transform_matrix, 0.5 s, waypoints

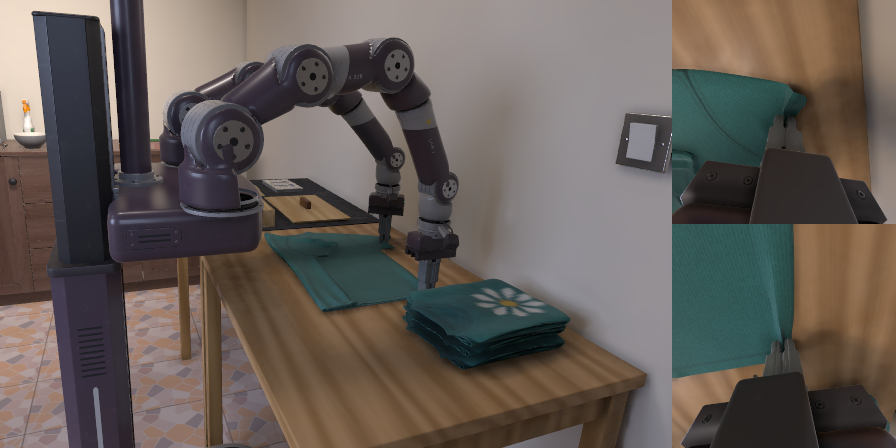R 502 -133 14, 0 0 -100, 100 1 0, 4. L 576 200 15, 0 -1 -100, 86 -51 1, 4. Base. Camera -82 -974 437, 38 88 -28, 92 -38 5
right matrix: -0.008 1.000 -0.005 0.502 1.000 0.008 0.001 -0.133 0.001 -0.005 -1.000 0.014; gripper: 0.004
left matrix: 0.512 0.859 0.003 0.576 0.859 -0.512 -0.005 0.200 -0.003 0.005 -1.000 0.015; gripper: 0.004
base: 0.000 0.000 0.000

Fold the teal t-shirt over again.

right matrix: -0.009 1.000 0.007 0.499 1.000 0.009 0.000 -0.133 0.000 0.007 -1.000 0.018
left matrix: 0.491 0.871 0.004 0.571 0.871 -0.491 -0.006 0.202 -0.004 0.007 -1.000 0.029; gripper: 0.000
